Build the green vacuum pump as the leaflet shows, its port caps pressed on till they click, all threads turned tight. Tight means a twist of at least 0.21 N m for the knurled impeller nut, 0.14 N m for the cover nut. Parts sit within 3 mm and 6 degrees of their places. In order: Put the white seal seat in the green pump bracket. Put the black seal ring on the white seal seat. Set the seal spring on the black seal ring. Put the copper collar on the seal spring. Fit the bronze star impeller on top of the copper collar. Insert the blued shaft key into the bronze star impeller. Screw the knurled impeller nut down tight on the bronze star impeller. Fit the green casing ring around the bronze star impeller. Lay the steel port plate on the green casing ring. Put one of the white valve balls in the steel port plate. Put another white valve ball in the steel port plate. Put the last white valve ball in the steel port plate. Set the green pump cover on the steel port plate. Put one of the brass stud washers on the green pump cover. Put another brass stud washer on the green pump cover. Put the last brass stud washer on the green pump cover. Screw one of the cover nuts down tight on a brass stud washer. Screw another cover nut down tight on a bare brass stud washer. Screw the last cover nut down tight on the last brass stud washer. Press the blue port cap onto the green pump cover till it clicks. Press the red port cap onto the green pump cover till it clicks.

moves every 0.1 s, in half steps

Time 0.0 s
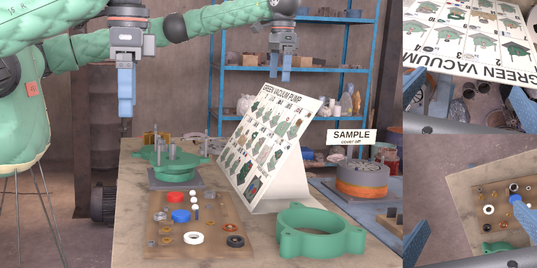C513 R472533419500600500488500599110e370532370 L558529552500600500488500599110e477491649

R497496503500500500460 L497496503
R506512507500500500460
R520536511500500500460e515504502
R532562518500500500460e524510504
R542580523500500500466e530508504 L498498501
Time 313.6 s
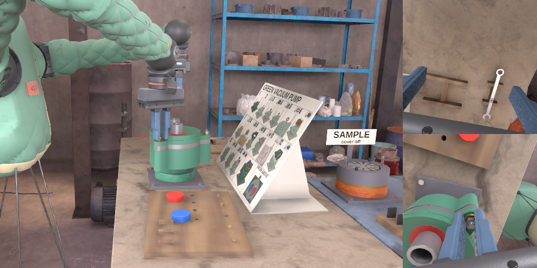C513 R477567512500600500419500441013e431475400 L481552610500600500482500598110e436510727

R496496501500508500500
R494496500500548500500
R492496500500590500500e505486509
R490496501500614500500e505482511
R490496501500620500500e504478513
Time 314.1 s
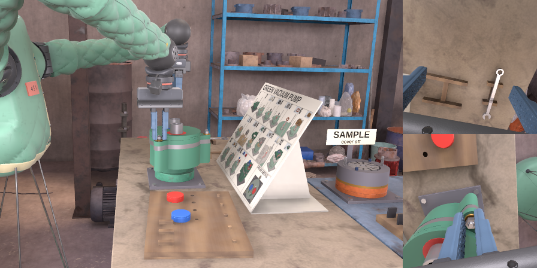C513 R476567511501600500401501489013e430473400 L481552610500600500482500598110e436510727

R490496503500618500500e505474517
R491496505500618500500e506474519
R491496505500618500500e506470519
R491496507500618500500e509468523
R494496508501618502500e510466526
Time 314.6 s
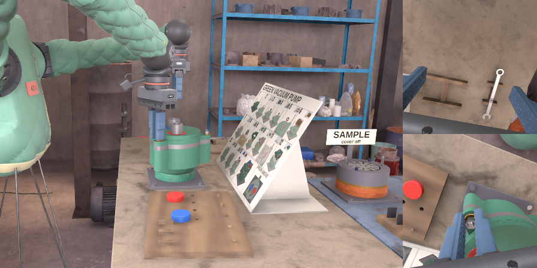C513 R475567512501600500441501581013e429466403 L481552610500600500482500598110e436510727

R496496507501610502510e510468526
R497496505500574500504
R497496503500520500500
R501496502502458499500
R501496498500410500500e511532487
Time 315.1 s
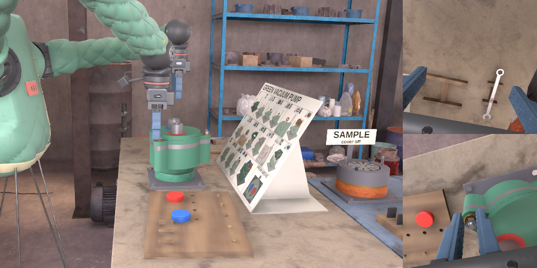C513 R474567513500600500478500598017e429462406 L481552610500600500482500598110e436510727

R500498494500386500500
R501498496500382500500
R503496497502380499500e511532488
R504496499500380500500
R504498499499380498500e515528494
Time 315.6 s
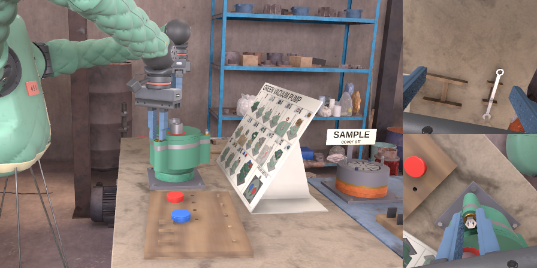C513 R475567511500600500405500532017e429470401 L481552610500600500482500598110e436510727

R504498501499380498500
R505498503500380500500e516526497
R505498503500388500491
R501498502500430500500
R499496502500472500500
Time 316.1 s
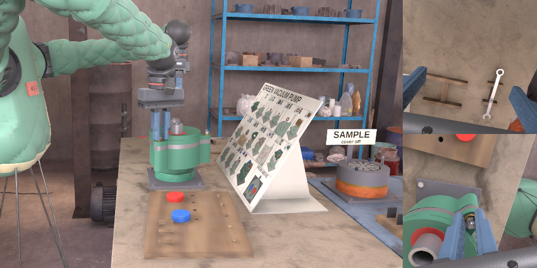C513 R477567512500600500418500443014e431476400 L481552610500600500482500598110e436510727

hold
R496496501500508500500
R494496500500546500500
R492496500500590500500e505486509
R490496501500614500500e505484511
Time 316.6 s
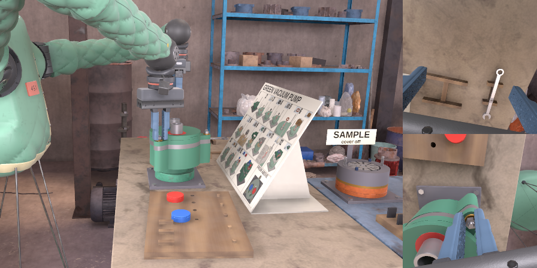C513 R477567511500600500405500468014e430474400 L481552610500600500482500598110e436510727

R490496501500618500500e504480513
R490496503500620500500e505474517
R491496505500620500500e506474519
R491496505500620500500e506472519
R491496507500620500500e507468525
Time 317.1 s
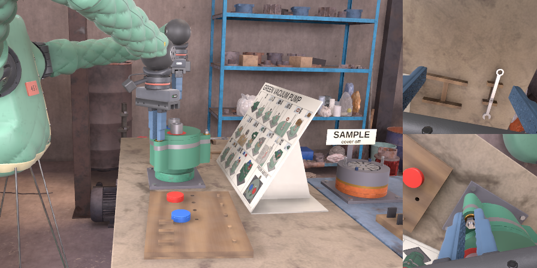C513 R475567512500600500425500567014e429468402 L481552610500600500482500598110e436510727

R494496508500618500500e510466526
R496496507500610500510e512468528
R497496505500574500503
R497496503500520500500
R498496499500458500500
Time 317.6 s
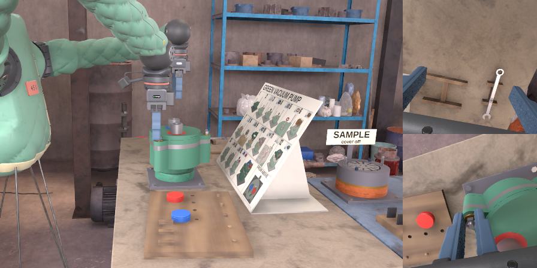C513 R474567513500600500488500599014e429462406 L481552610500600500482500598110e436510727

R499496496500410500500e510530491
R501496496500386500500
R503496495500382500500e513536488
R503496497500382500500
R504498499500380500500e515530494
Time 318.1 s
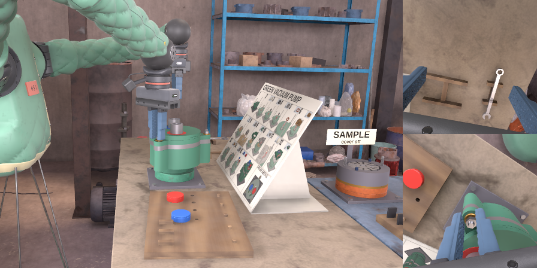C513 R475567511500600500414500551017e429469402 L481552610500600500482500598110e436510727

R504498501500382500500
R504498501500380500500e516526497
R505496503499380498500
R502498501499390498492e515518502
R501498502500428500500
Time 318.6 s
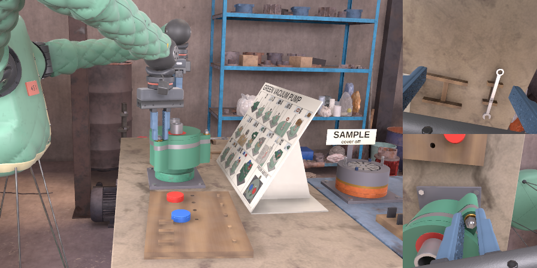C513 R477567511500600500412500452017e430475400 L481552610500600500482500598110e436510727

R499496502500472500500
R496496501500494500495
hold
hold
R494496500500548500500e507492509
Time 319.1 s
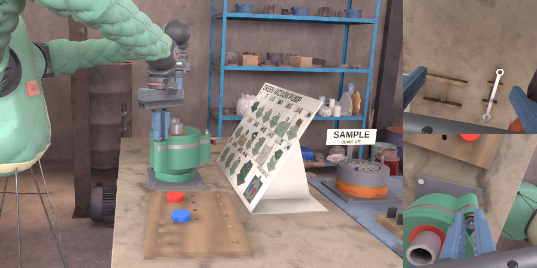C513 R477567512500600500419500441012e431476399 L481552610500600500482500598110e436510727

R492496500500594500500e505486511
R490496501500620500500e506482513
R490496501500620500500e504478515
R490496503500622500500e505474517
R491496505500620500500e507474519
